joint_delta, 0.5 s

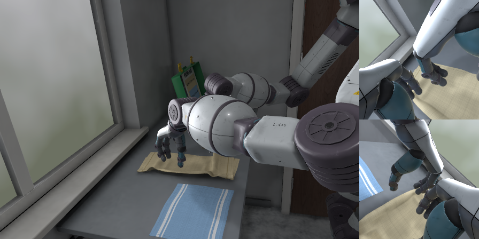R joints 38 12 -48 99 13 -77 27, 636 102 80, -1 -2 -100, 92 40 -1, 56, tips 21 20 153, 30 97 155, 6 96 154. L joints 48 47 -56 98 49 -50 14, 688 196 72, 1 -2 -100, -86 51 -2, 56, tips 21 -20 153, 30 -97 155, 6 -96 155. Torso joints 558. Base. Camera 355 994 560, 32 -87 -36, -95 -31 -9

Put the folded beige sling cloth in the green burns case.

R479486526473393478634501t500499500i499500500m500501500 L442483525555324418727499t500500500i500500499 B500500500
